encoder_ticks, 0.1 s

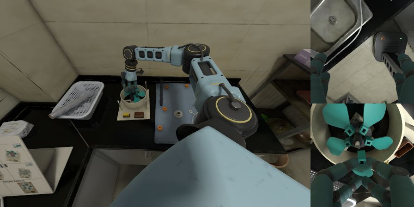R joints 89 56 -97 77 107 -75 -155, 547 -301 135, 3 30 -95, -99 13 1, 6, tips 18 -11 130, 19 11 131, -19 4 130, -19 -6 130. L joints 90 114 -53 135 -62 115 -62, 232 392 330, 0 0 -100, 0 -100 0, 112, tips 19 66 131, 19 -66 131, -19 -66 131, -19 66 131. Torso joints 669. Base. Head -48 51. Camera 104 -55 598, 42 -46 -78, -74 -67 0
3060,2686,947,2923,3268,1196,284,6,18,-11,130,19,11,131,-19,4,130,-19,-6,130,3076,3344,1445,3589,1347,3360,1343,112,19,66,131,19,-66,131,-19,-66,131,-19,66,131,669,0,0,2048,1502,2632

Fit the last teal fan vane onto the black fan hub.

3031,2652,947,2889,3263,1220,249,0,18,11,118,19,-25,106,-19,-27,107,-19,26,107,3077,3345,1445,3590,1348,3360,1343,112,19,66,131,19,-66,131,-19,-66,131,-19,66,131,669,0,0,2048,1502,2632
